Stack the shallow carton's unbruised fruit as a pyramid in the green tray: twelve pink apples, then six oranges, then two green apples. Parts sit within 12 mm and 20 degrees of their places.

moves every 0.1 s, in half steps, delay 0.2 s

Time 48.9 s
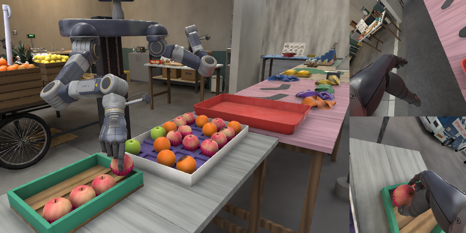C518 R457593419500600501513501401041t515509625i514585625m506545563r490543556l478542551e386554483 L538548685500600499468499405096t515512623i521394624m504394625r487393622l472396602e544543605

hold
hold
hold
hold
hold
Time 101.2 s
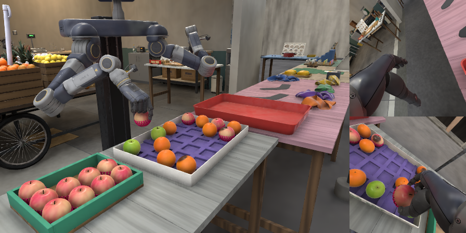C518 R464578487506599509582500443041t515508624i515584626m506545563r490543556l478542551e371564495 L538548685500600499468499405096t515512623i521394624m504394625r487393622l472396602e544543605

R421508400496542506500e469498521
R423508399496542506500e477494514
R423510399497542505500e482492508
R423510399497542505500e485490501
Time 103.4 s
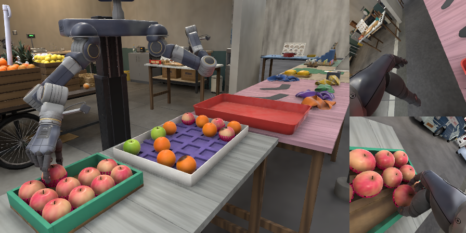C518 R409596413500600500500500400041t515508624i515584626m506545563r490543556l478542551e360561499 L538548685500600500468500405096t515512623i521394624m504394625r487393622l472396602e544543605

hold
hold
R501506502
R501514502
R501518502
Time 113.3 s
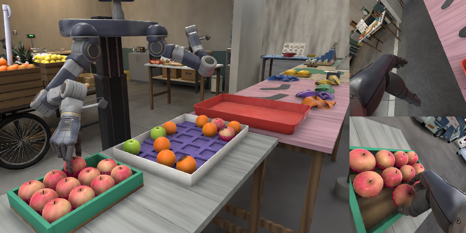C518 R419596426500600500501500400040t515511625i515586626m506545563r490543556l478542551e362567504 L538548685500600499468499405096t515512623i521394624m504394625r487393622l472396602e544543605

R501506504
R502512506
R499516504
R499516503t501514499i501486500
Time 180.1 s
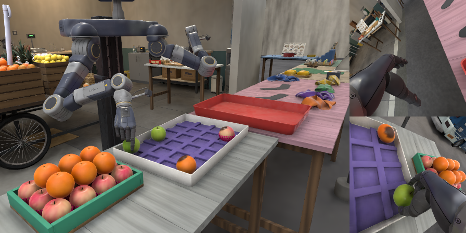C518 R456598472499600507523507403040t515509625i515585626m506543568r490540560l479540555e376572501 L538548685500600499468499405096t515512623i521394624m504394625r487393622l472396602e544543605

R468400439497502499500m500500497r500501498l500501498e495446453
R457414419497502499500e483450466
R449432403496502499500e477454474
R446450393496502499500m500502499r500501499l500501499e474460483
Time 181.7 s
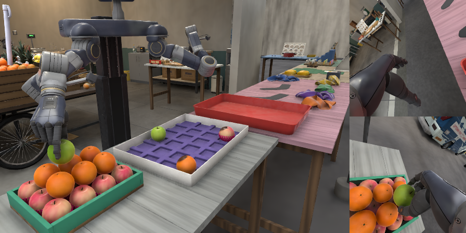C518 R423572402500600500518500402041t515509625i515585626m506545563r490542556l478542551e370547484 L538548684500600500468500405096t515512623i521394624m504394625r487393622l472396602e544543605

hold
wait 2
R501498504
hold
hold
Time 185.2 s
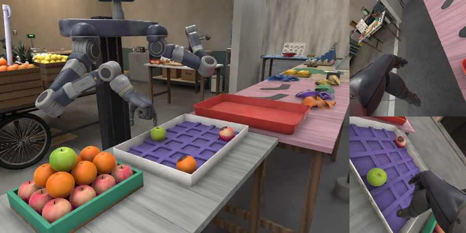C518 R469584487500600500600500494054t515500625i515594626m506544574r490540566l478539559e374566496 L538548685500600499468499405096t515512623i521394624m504394625r487393622l472396602e544543605

R532514559501486497500
R517508534499494498500
R505502515
hold
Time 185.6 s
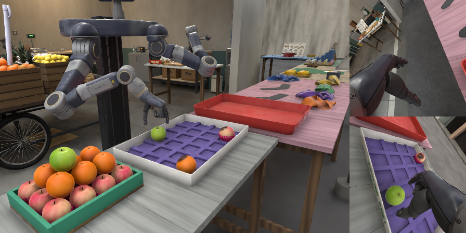C518 R479589504499600500599501514054t515500625i515594626m506544574r490540566l478539559e383568494 L538548685500600499468499405096t515512623i521394624m504394625r487393622l472396602e544543605

R498500501502500499500
hold
hold
hold
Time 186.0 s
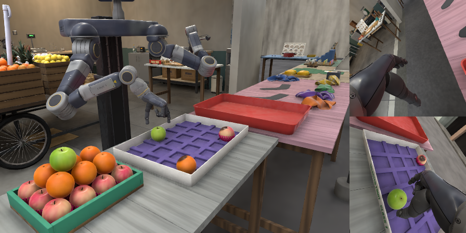C518 R480590507500600500599500515054t515500625i515594626m506544574r490540566l478539559e384568495 L538548685500600499468499405096t515512623i521394624m504394625r487393622l472396602e544543605

hold
R496498499
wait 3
R497510499502500499500t500501500i500499500
R497524497506500498500t500508501i500492501m500500499r500500499l501500499
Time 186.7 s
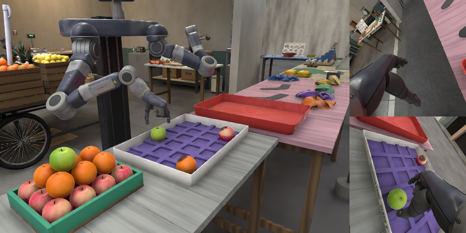C518 R480590507500600500599500515054t515500625i515594626m506544574r490540566l478539559e383568495 L538548685500600499468499405096t515512623i521394624m504394625r487393622l472396602e544543605

R497542499508500498500t500502500i500498500m499500500r501500500l501500500
R497552499508500498500t500508500i501492500m500500498r500500498l500500499
R496546501506500498500t500499500i500501500m500500501r500500501l500500501
R496530501t500507500i500493500m501500498r500500498l500500499
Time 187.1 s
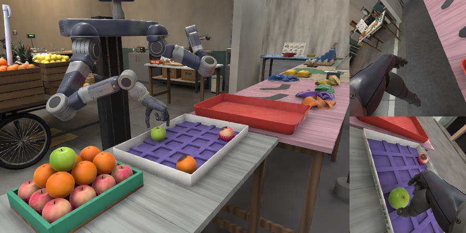C518 R480593506501600503599499515048t515504625i515590626m506544574r490540566l479539559e382571498 L538548685500600499468499405096t515512623i521394624m504394625r487393622l472396602e544543605

R498514501t500503499i500496499m500500501r500500501l500500501
Rt500508499i500492499
Rt500502500i500498500m500500501r500500501
Rt501510500i501491500m500500497r500500497l500500498
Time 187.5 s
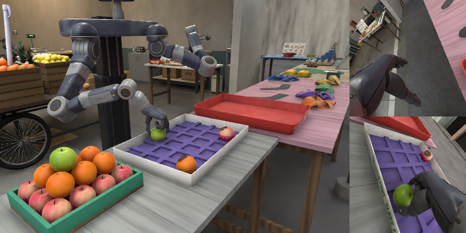C518 R480602507502600507599497515043t515507625i515586626m506544573r490540565l479539559e380574502 L538548685500600499468499405096t515512623i521394624m504394625r487393622l472396602e544543605

Rt501516500i502485500l501500497
R498498501t501516499m500500497
R497486499t500520498i501481498m500500497r500500497l501501497
R493472492500502500500m500500497
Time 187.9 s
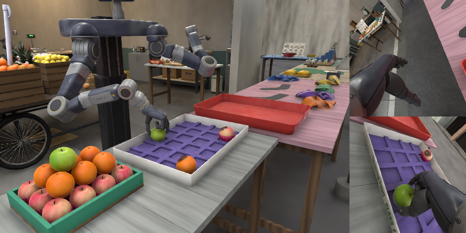C518 R480602507502600507599497515041t515508625i515585625m506544571r490540563l479539558e380574502 L538548685500600499468499405096t515512623i521394624m504394625r487393622l472396602e544543605

R481452468500508500500t501519498m500500497r500500497l500500498
R467440445500516500500m500500497r500500497l500500498e481472475
R455438420498528501500e470470478
R447444402499540503500m500500497r500501498l500501498e467476488
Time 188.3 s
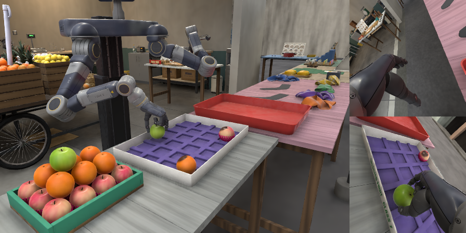C518 R478597503502600506599498513040t515509625i515585625m506544568r490540560l479540555e379572500 L538548685500600499468499405096t515512623i521394624m504394625r487393622l472396602e544543605

R441452391499550503500e467480494
R439458390499556503500e469480495
R439460391499558503500m500501498r499501499l500501499e477480493
R443462395497560503500e484478489
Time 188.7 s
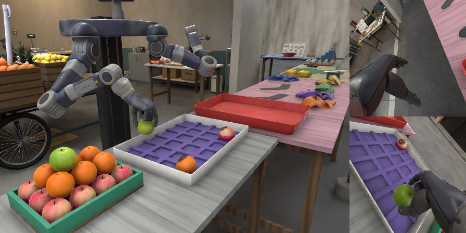C518 R469586486502600505599499489040t515509625i515585625m506544565r490541558l479540553e372567497 L538548685500600499468499405096t515512623i521394624m504394625r487393622l472396602e544543605

R443464395497560503500e488474483
R445462396499560503500r500501499e493470477
R443462395499558503500e498466473
R441462391497558503500e503464472
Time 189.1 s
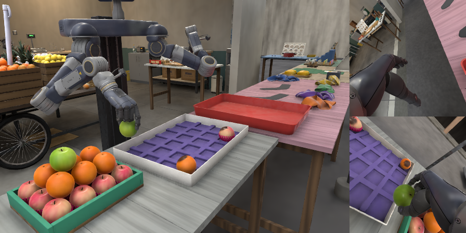C518 R455576459502600503582500442041t515509625i515585625m506545563r490542557l478542552e368562495 L538548685500600499468499405096t515512623i521394624m504394625r487393622l472396602e544543605

R441466389497556503500e505462471
R441474391497550503500e508462472
R447492402497540503500e510472478
R457510419499530503500e508484487
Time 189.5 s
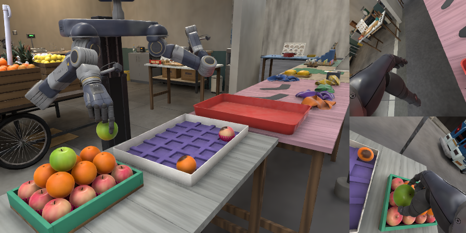C518 R443569434501600502549501413041t515509625i515585625m506545563r490542556l478542551e368554489 L538548685500600499468499405096t515512623i521394624m504394625r487393622l472396602e544543605

R471520450498518501500
R487524479
R497516497
hold
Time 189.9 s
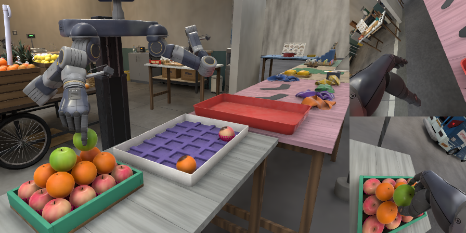C518 R434569417500600501528501404041t515509625i515585625m506545563r490542556l478542551e369550486 L538548684500600499468499405096t515512623i521394624m504394625r487393622l472396602e544543605

R501498502498500501500
hold
R499500503
R499506503
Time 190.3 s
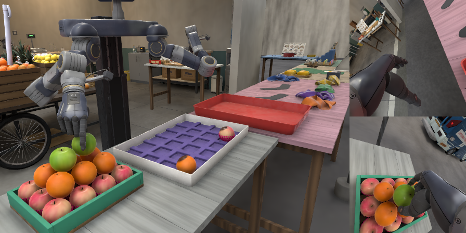C518 R433572416500600500527500404041t515509625i515585625m506545563r490542556l478542551e369552487 L538548685500600499468499405096t515512623i521394624m504394625r487393622l472396602e544543605

R499514503
R499516504
R499516504t500514499i501486499
R499512503t500505500i500495500
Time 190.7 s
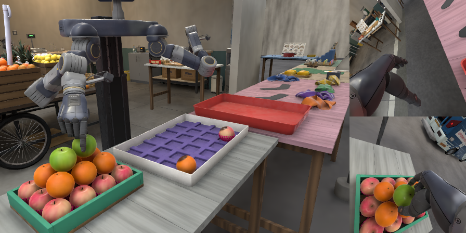C518 R433573416500600500527500404041t515509625i515585625m506545563r490542556l478542551e369553487 L538548685500600499468499405096t515512623i521394624m504394625r487393622l472396602e544543605

Rt500499500i500501500
R498500501t500498500i500502500
Rt500497500i500503500
R499490503i500502500
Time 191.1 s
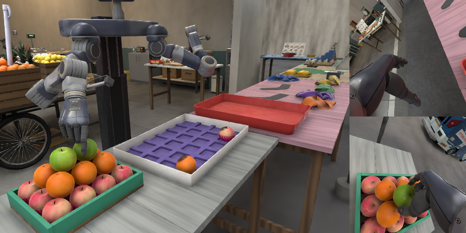C518 R433577416500600500527500404043t515508625i515586625m506545563r490542556l478542551e369554488 L538548685500600499468499405096t515512623i521394624m504394625r487393622l472396602e544543605

R499476504t500496500i500504500m500500501
R503456516t500488500i500512500m500499505r500498503l500498504
R508442531i500511500m500498507r500498506l500499503e498474486
R515440558m500498508r500499505l501497504
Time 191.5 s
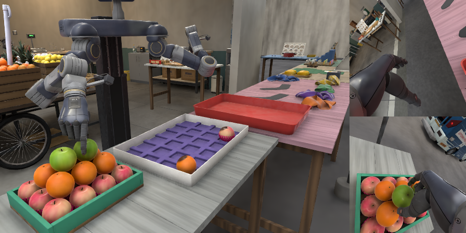C518 R433574416500600500527500404047t515505625i515589625m506545563r490542556l478542551e370553488 L538548685500600499468499405096t515512623i521394624m504394625r487393622l472396602e544543605

R520448586m500500506r500500503l501498503
R523466602m500501504r500500502l501499503
R524486606r500500502e503508503
R522498594m500500502r500500502l500500502e505508503
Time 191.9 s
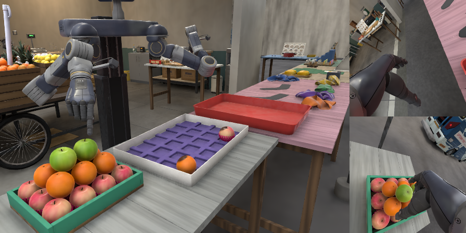C518 R436563428500600499527499404063t515494625i515600625m506543572r490540562l479538556e369550486 L538548685500600500468500405096t515512623i521394624m504394625r487393622l472396602e544543605

R518502576m500500501r500500502
R514504554r500500502l500500501
R507504534l500501501
R501502516r500500501
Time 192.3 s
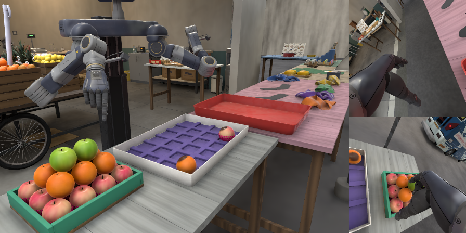C518 R441561448500600499527499404064t515493625i515600625m506543574r490540564l479538559e369553487 L538548685500600499468499405096t515512623i521394624m504394625r487393622l472396602e544543605

hold
hold
hold
hold
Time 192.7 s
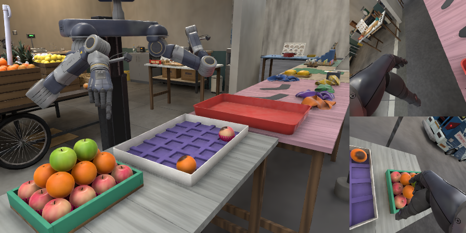C518 R442561453500600499527499404064t515493625i515600625m506543574r490540566l478539559e370554488 L538548685500600499468499405096t515512623i521394624m504394625r487393622l472396602e544543605

hold
hold
hold
hold
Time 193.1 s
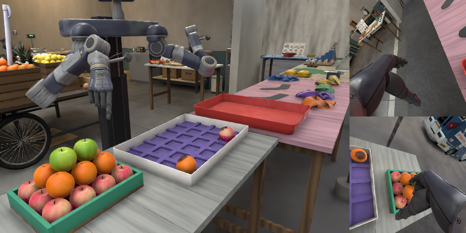C518 R442562453500600500527500404064t515493625i515600625m506543574r490540566l478539560e370554488 L538548685500600499468499405096t515512623i521394624m504394625r487393622l472396602e544543605

hold
hold
hold
hold
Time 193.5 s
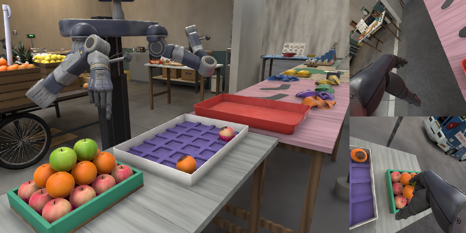C518 R442561453500600500527500404064t515493625i515600625m506543574r490540566l478539560e370554488 L538548685500600499468499405096t515512623i521394624m504394625r487393622l472396602e544543605

done
